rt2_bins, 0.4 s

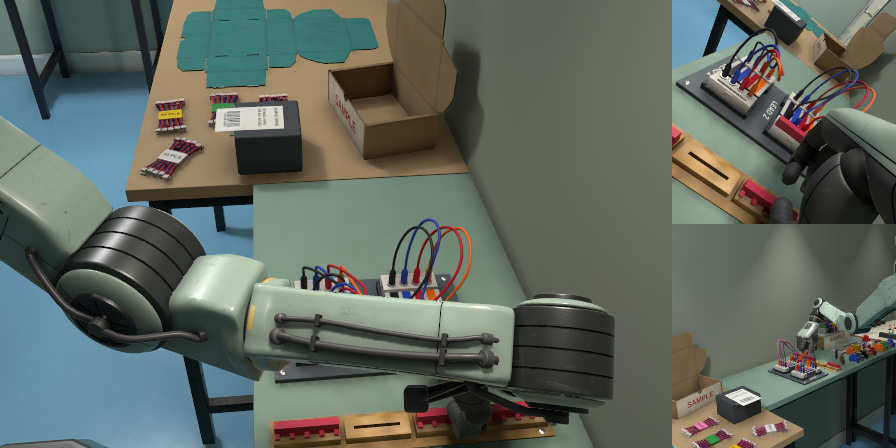R 684 -124 44, 0 0 -100, 0 100 0, 7, tips 22 38 129, 24 75 130, 8 53 89, -13 48 80. Base. Camera 516 -525 633, 8 77 -64, 100 -9 1

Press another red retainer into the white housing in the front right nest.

0 128 128 116 126 126 126 241 128 128 128 128 128 128 128 128 128 128 128 128 128 128 128
